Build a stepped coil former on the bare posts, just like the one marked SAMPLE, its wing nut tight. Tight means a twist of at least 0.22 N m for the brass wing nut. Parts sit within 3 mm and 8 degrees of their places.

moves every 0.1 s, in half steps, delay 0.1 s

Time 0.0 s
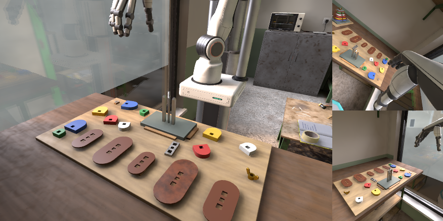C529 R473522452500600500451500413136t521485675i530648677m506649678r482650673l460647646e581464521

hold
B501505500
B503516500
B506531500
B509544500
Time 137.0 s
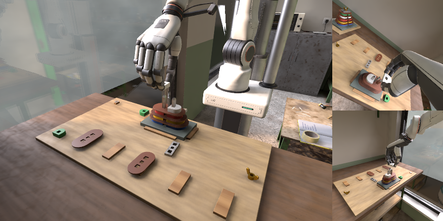C529 R499554395500600499449500414033t522541676i530595678m506595678r482590673l461594656e588460489

R502500499
hold
R502500499
R500498500
hold
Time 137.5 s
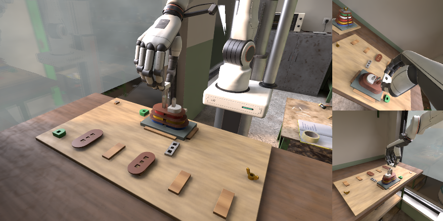C529 R500555395500600499449500414033t522541676i530595678m506595678r482590673l461594656e588460489

hold
R501506502499498503500
R503514501
R503518501
R501520502
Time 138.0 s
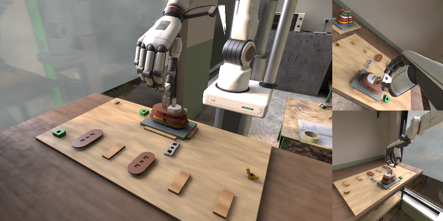C529 R500556395499600499450499414033t522541676i530595678m506595678r482590673l461594656e588460489

R501518502
R501518502
R501520502
R500522500
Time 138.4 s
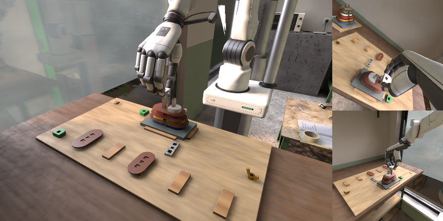C529 R500560395499600499450499413033t522541676i530595678m506595678r482590673l461594656e587460488

R500524500
R500528500
R501530502
R501528502
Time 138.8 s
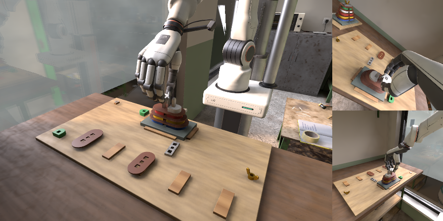C529 R500567395499600499450499413033t522541676i530595678m506595678r482590673l461594656e584460486

R501522502
R501512502499500503500
R501508502
R501506502
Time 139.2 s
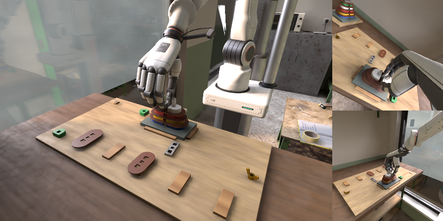C529 R500571395499600499450498413032t522541676i530595678m506595678r482590673l461594656e583460485

R500504500
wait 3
Rt500506499i500495499m500497499
Rt500501500i500499500m500499500
Rt500499500i500501500m500501500r500501500l500501500
Rt500499500i500502500m500502500r500502500l500502500
